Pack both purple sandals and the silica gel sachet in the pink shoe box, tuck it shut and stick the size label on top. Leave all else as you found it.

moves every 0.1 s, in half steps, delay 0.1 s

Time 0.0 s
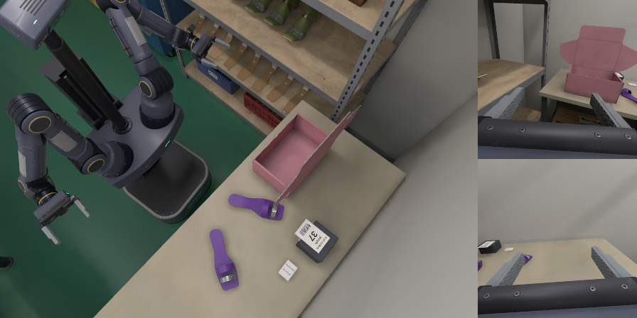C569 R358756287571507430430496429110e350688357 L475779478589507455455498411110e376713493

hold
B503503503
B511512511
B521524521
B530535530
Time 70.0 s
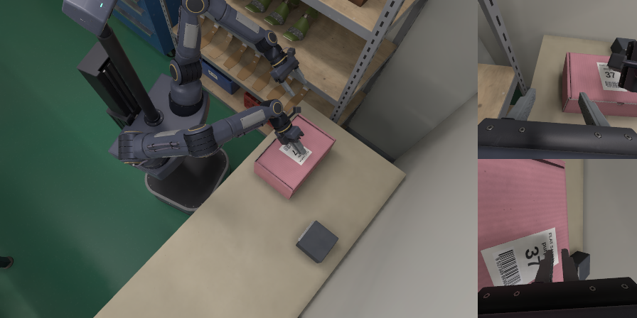C569 R554795371557566451550425457013e462729355 L554776432560559446434499425070e458692469

R480522515
R492522504
R497516500
R498508499
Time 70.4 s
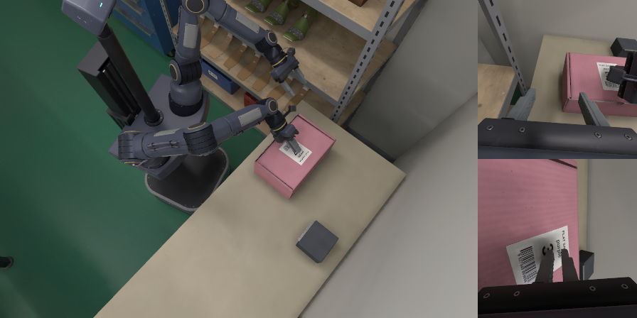C569 R551798373557566451550425457012e462729356 L554775432560559446434499425070e458691469

R498496499
R494484501
R483478511e494492495
R468480526
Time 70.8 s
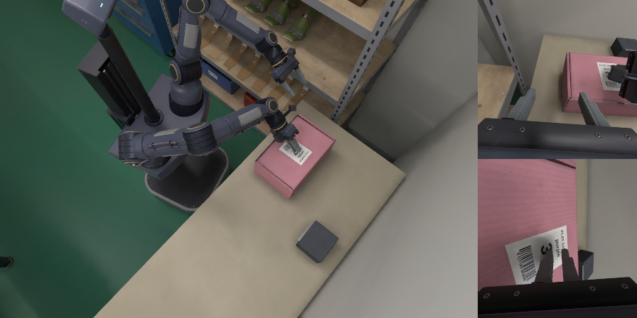C569 R550796374556566451550425456013e461728355 L554776432560559446434499425070e458692469

R464498527
R468512526
R480520512
R492522504
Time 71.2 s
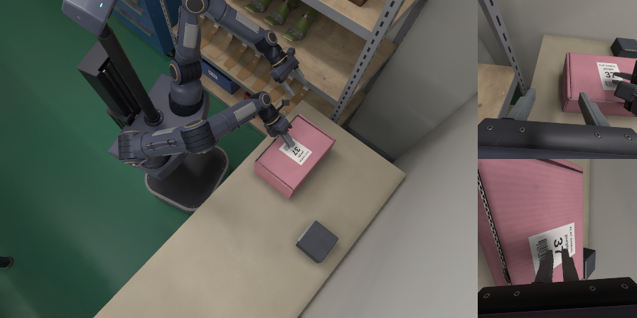C569 R544798379556566451550425457013e461726357 L554776432560559446434499425070e458692469

R498514499
hold
hold
R498496499
R496480499502500501540
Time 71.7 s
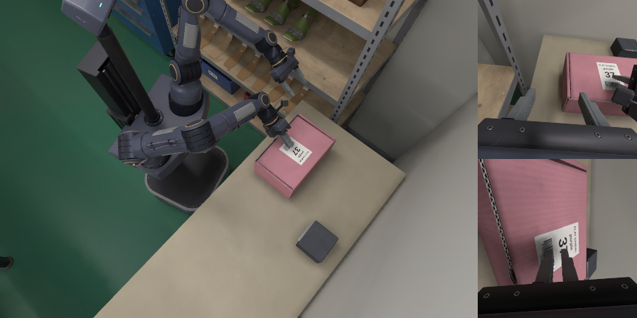C569 R544798379557566451550425457012e461727357 L554776432560559446434499425070e458692469

R485454508502500501540
R470434517500500500540
R448428522500500500540
R428432521500500500540
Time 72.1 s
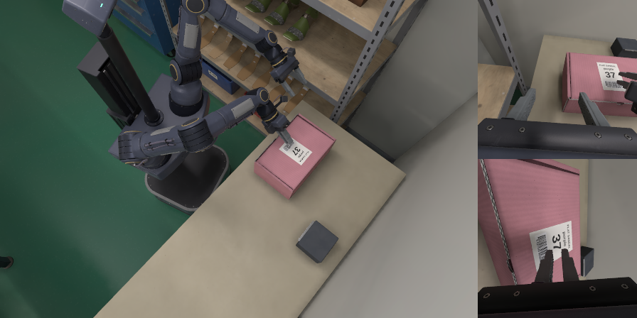C569 R541788381556567451550425456021e456720357 L554776432560559446434499425070e458692469

R412436518500500500540
R406444515500500500537
R410450514
R423458511
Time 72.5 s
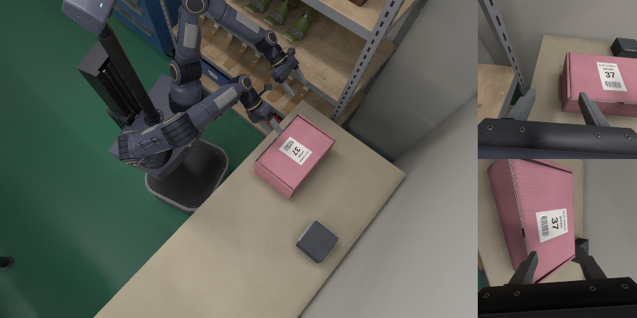C569 R520774386557566452550425457080e444708354 L554776432560559446434499425070e458692469

R442468507
R462480505
R480492502
hold
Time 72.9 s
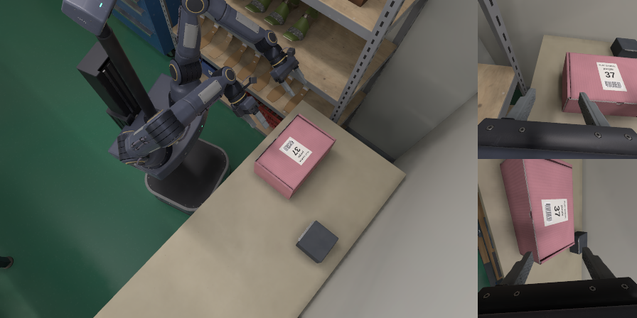C569 R512770387557567451550425457080e439704354 L554776432560559446434499425070e458692469

R497498500
hold
hold
hold
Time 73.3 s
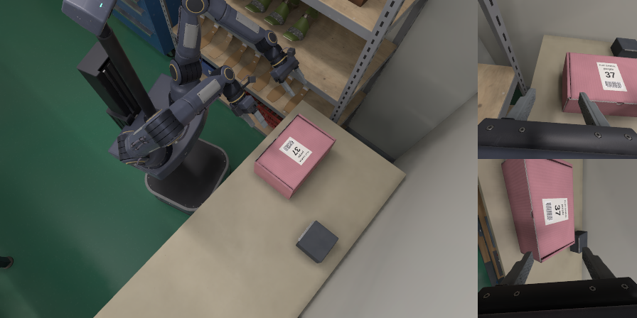C569 R512770388556567451551425457080e439704354 L554776432560559446434499425070e458692469

hold
hold
hold
hold
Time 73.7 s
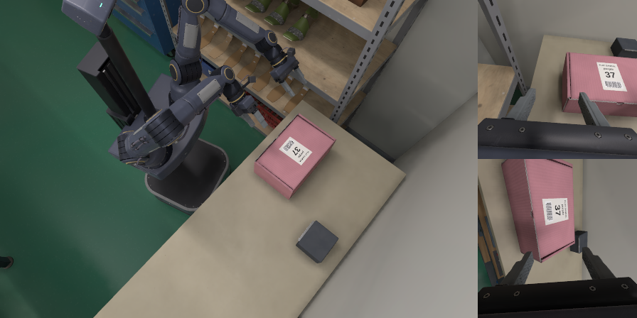C569 R512770387556567451551425457080e439704354 L554776432560559446434499425070e458692469

hold
hold
hold
hold
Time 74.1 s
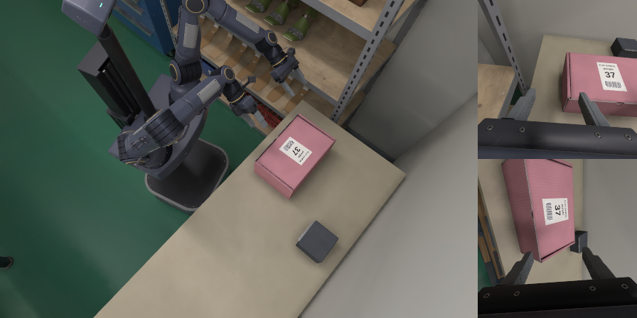C569 R512770387556567451551425457080e439704354 L554776432560559446434499425070e458692469

done
